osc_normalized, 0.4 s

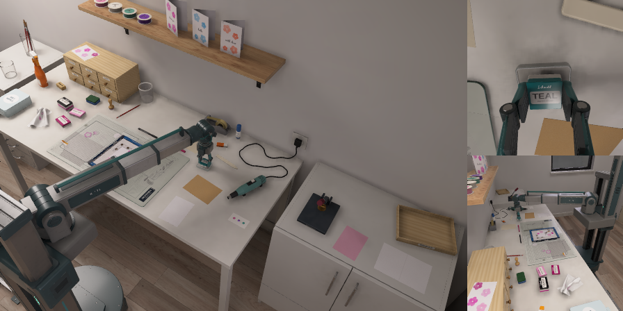R 766 -250 790, 0 0 -100, 13 -99 0, 39. Base. Camera -398 -1046 2303, 61 33 -72, 53 -85 6

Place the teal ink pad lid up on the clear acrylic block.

[0.000, 0.000, 0.000, 0.000, -0.001, -0.004, -0.42, 0.000, 0.000, 0.000]
